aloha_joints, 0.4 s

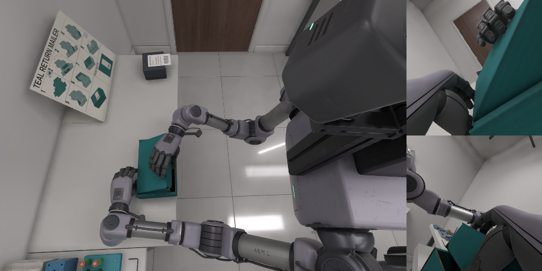R joints 6 2 117 79 -76 -48, 466 -30 919, 17 76 -63, 29 57 77, 74, tips 17 -3 125, 24 91 126, 5 81 125, -14 80 121, -35 80 109. L joints 41 -6 61 67 -88 -72, 600 -14 844, -2 -58 -81, -11 81 -58, 30, tips 15 -25 125, 23 -70 125, 5 -69 125, -13 -70 121, -33 -70 109. Torso joints 382. Base. Camera 343 152 1667, -1 -41 -91, -100 -5 3
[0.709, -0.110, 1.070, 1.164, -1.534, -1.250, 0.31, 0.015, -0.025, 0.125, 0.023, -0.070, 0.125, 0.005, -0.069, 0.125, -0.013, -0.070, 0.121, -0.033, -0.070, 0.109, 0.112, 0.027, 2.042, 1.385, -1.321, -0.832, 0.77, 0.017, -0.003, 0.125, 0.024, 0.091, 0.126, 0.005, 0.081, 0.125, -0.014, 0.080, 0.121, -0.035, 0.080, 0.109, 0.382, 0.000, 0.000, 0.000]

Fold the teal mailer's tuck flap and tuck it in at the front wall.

[0.708, -0.111, 1.072, 1.165, -1.535, -1.250, 0.31, 0.015, -0.025, 0.124, 0.023, -0.069, 0.126, 0.005, -0.069, 0.126, -0.013, -0.070, 0.121, -0.033, -0.070, 0.109, 0.094, 0.043, 2.047, 1.394, -1.301, -0.829, 0.00, 0.020, 0.063, 0.107, 0.021, 0.046, 0.117, 0.005, 0.052, 0.120, -0.014, 0.079, 0.122, -0.035, 0.080, 0.109, 0.382, 0.000, 0.000, 0.000]
